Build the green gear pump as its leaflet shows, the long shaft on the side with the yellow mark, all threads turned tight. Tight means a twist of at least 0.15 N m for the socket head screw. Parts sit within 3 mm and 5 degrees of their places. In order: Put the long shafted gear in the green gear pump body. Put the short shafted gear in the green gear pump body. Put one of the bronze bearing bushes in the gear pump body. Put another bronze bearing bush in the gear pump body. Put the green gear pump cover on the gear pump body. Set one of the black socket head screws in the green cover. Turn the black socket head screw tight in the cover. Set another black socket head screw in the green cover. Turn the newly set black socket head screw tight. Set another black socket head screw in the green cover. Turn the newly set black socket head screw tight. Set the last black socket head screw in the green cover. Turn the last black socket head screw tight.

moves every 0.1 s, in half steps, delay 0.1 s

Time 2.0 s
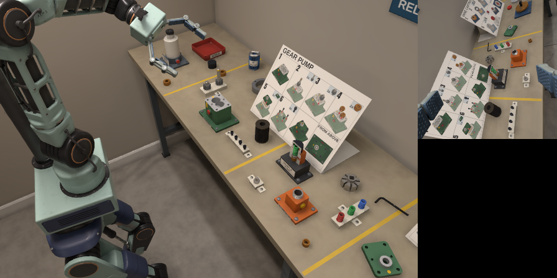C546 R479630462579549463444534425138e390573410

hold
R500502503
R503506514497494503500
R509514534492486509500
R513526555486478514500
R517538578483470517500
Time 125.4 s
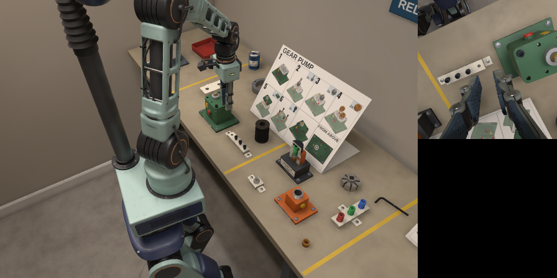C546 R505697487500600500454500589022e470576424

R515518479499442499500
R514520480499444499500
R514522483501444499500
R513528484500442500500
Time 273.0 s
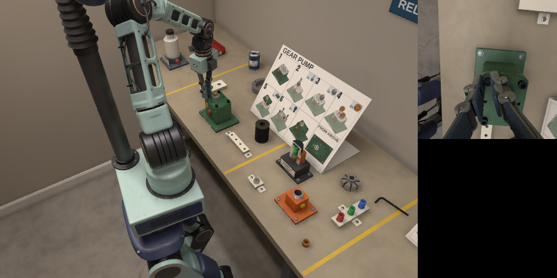C546 R485707519500600500568500573011e443591457

hold
R500502500500500500510
R500502500500500500507
hold
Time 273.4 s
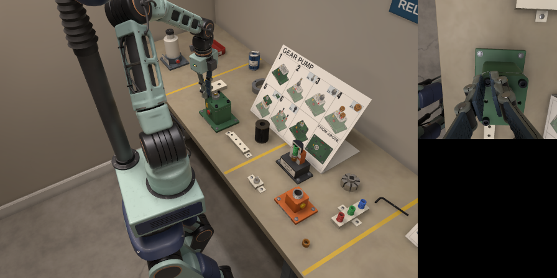C546 R485707519500600500569500573019e443591457

hold
R500500500500480500500
R501500499500448500500
R501500499500426500500
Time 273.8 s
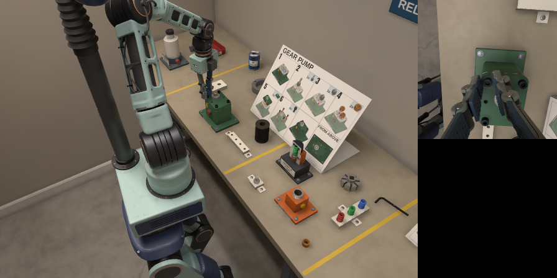C546 R485707519500600500564500577019e443591457

R499500499500418500500
R499500499500418500500
R499500499500420500500
R501500499500440500481e510496496
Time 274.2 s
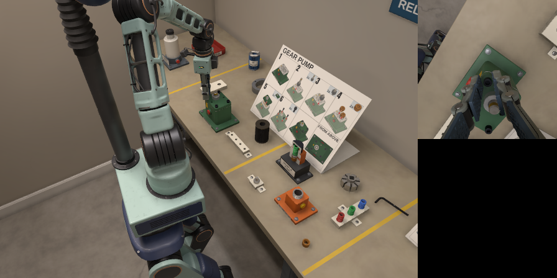C546 R485707519500600500510500599019e449589455

R500500500500470500500
hold
hold
hold
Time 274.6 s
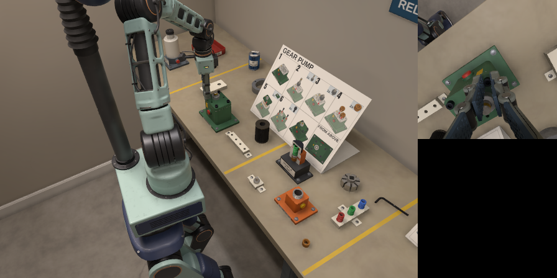C546 R485707519500600500482500598012e450588455

hold
R500500500500520500500
R500500500500558500500
R499500501500584500500
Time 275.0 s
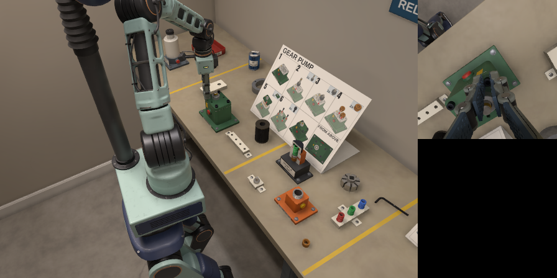C546 R485707519500600500488500599011e450588455

R500502503500592500500
R501502501500572500500
R500502500500534500500
hold
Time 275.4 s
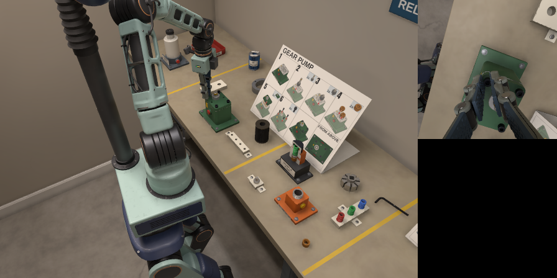C546 R485707519500600500546500589012e446590456

R500502500
hold
R500502500500500500510
R500502500500500500507
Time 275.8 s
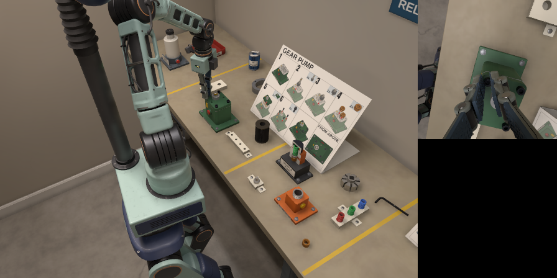C546 R485707519500600500549500587012e445590456

hold
hold
R500500500500480500500
R500500500500442500500
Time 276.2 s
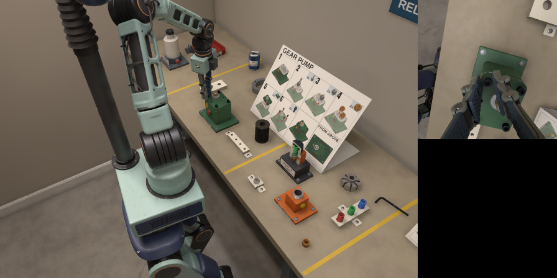C546 R485707519500600500544500590019e446590456

R501500499500416500500e518492493
R500500497500410500500
R499500499500430500481
R500500500500466500500
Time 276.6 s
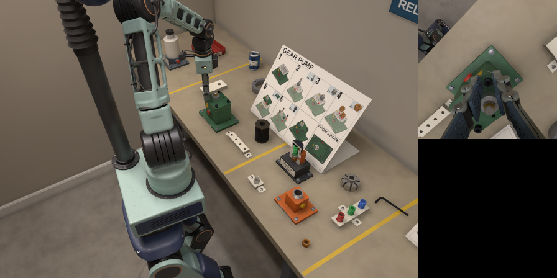C546 R485707519500600500486500599018e450588455

hold
hold
hold
hold
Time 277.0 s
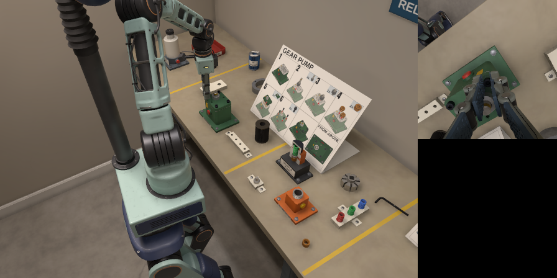C546 R485707519500600500482500598012e451588455

R500500500500520500500
R501500501500558500500
R501500501500584500500
R501500501500590500500
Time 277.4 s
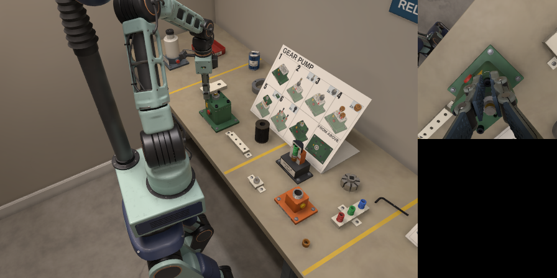C546 R485707519500600500519500598011e448589456

R499500501500572500500e473508507
R499500501500538500500
hold
hold
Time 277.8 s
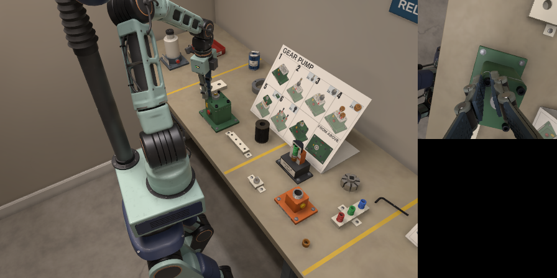C546 R485707519500600500550500587012e445590457

R500500500500500500510
R500500500500500500507
hold
hold
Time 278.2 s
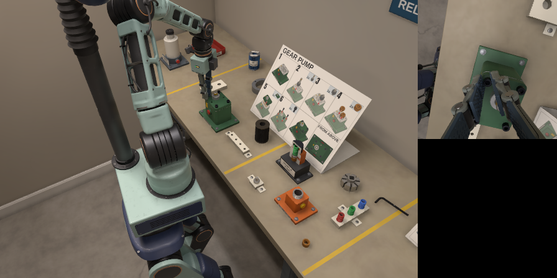C546 R485707519500600500550500587017e445590457

R500500500500494500500
R500500500500466500500
R499500499501436501500
R499500499501422501500
